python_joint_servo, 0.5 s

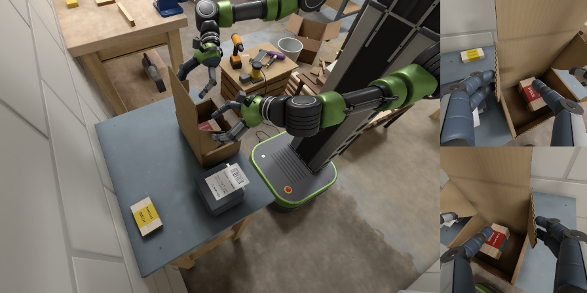R joints 16 0 87 66 -87 22, 581 -176 184, 74 38 -56, 44 -90 -3, 69, tips 0 -44 145, 12 43 147, -12 41 147. L joints -12 -2 89 64 -61 35, 579 -1 184, 75 -36 -56, -42 -91 3, 60, tips 0 40 146, 12 -39 147, -12 -36 147. Torso joints 816. Base. Camera 753 319 662, -26 -46 -85, -88 48 2
right.servo_j([0.277, 0.004, 1.514, 1.152, -1.517, 0.391])
right.gripper.move(0.069)
right.move_thumb(0.000, -0.044, 0.145)
right.move_index(0.012, 0.043, 0.147)
right.move_middle(-0.012, 0.041, 0.147)
left.servo_j([-0.209, -0.027, 1.550, 1.112, -1.056, 0.618])
left.gripper.move(0.060)
left.move_thumb(0.000, 0.040, 0.146)
left.move_index(0.012, -0.039, 0.147)
left.move_middle(-0.012, -0.036, 0.147)
torso.move(0.816)
base.move(0.000, 0.000, 0.000)

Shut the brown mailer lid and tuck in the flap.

right.servo_j([0.296, -0.038, 1.689, 0.966, -1.598, 0.344])
right.gripper.move(0.101)
right.move_thumb(0.000, -0.059, 0.145)
right.move_index(0.012, 0.058, 0.147)
right.move_middle(-0.012, 0.059, 0.147)
left.servo_j([-0.087, -0.117, 1.639, 1.067, -1.258, 0.334])
left.gripper.move(0.061)
left.move_middle(-0.012, -0.039, 0.147)
